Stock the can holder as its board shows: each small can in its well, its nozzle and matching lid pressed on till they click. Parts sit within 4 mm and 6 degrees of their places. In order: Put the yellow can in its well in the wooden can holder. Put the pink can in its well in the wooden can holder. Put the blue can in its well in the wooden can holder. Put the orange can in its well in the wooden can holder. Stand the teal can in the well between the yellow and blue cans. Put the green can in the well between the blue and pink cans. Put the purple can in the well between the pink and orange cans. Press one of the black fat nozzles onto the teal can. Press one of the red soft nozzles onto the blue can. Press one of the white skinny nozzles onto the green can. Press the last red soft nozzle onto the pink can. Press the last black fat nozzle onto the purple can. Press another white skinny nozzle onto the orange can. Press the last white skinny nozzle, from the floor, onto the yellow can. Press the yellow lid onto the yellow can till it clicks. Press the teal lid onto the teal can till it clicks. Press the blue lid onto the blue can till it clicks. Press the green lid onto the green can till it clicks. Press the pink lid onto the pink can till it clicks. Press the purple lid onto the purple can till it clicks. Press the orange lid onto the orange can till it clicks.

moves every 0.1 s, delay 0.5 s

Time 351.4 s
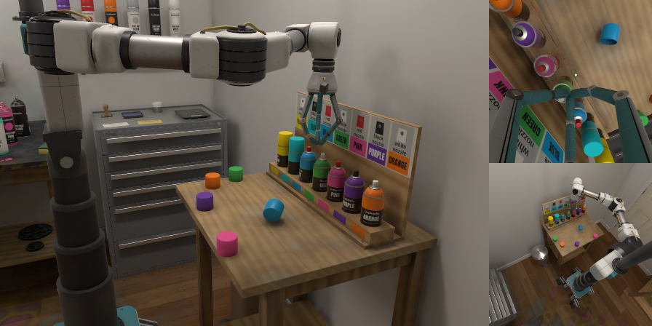C519 R555571523500600500420500560000t500493695i505502694m496502694e499506450

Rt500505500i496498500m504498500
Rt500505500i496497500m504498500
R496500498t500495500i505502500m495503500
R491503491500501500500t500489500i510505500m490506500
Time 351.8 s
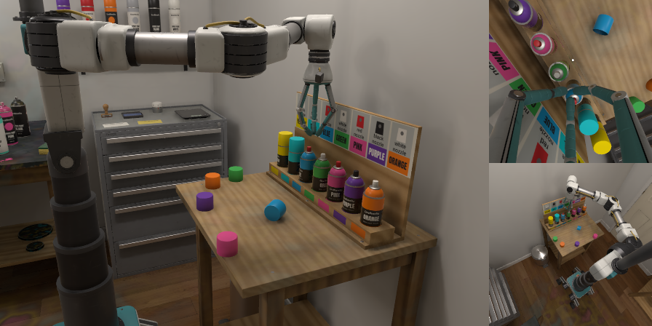C519 R555568533500600500420500560010t500488699i510505700m491505699e500504459

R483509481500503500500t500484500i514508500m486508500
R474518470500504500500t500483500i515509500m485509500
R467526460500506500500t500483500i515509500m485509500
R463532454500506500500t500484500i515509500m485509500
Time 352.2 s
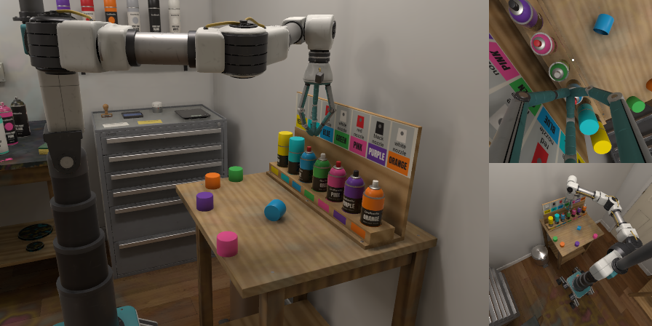C519 R555568533500600500420500560000t500493700i506503700m495503700e500505459

R460535452500507500500t500484500i515509500m485508500
R459536451500507500500t500489500m489506500e481514440
R458536451500507501500
R459536451500507501500
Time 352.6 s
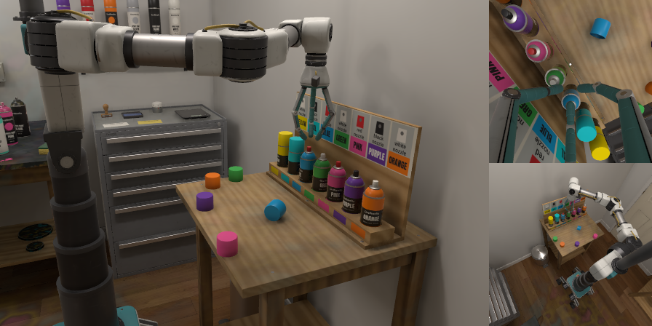C519 R551570528500600500422500562034t500476700i520511700m480512700e500507452

R459536452500507501500
R461535454500507501500
R465532460500506500500
R474529471
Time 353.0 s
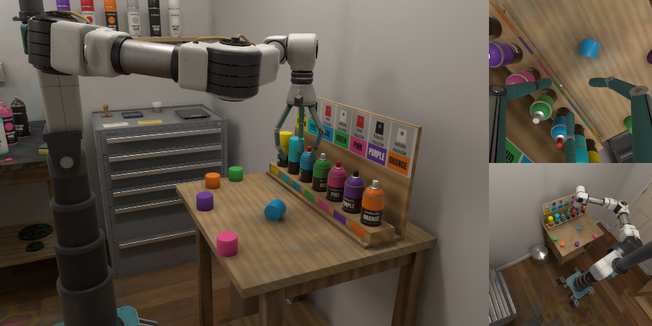C519 R540581513501600500426500568076t500455700i538522700m462522700e495513432

R483523482
R492515491
R496507497
hold
